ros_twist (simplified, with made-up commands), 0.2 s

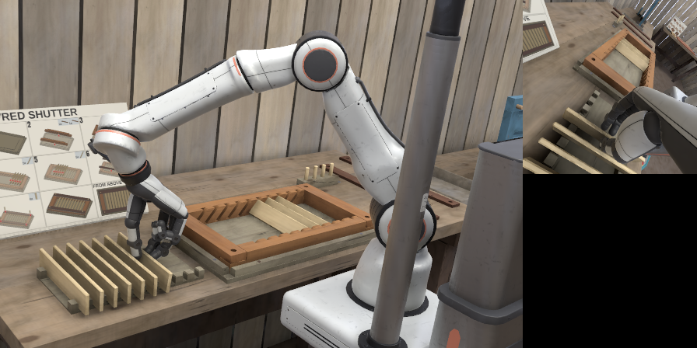R 465 338 52, 0 17 -98, -1 -98 -17, 13, tips 22 49 176, 34 84 178, 9 84 178, -14 57 94, -30 55 84. Base. Camera -679 1062 725, 70 -63 -33, -64 -76 11

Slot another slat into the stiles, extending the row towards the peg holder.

twist: {linear: {x: 0.000, y: 0.000, z: 0.000}, angular: {x: 0.00, y: 0.00, z: 0.00}}
gripper: {position: 0.006}
thumb: {thumb_x: 0.001, thumb_y: 0.019, thumb_z: 0.000}
index: {index_x: 0.000, index_y: -0.025, index_z: 0.000}
middle: {middle_x: 0.000, middle_y: -0.026, middle_z: 0.003}
ring: {ring_x: 0.000, ring_y: 0.000, ring_z: 0.000}
little: {little_x: 0.000, little_y: 0.000, little_z: 0.000}
cmd_vel: {linear: {x: 0.000, y: 0.000}, angular: {z: 0.00}}
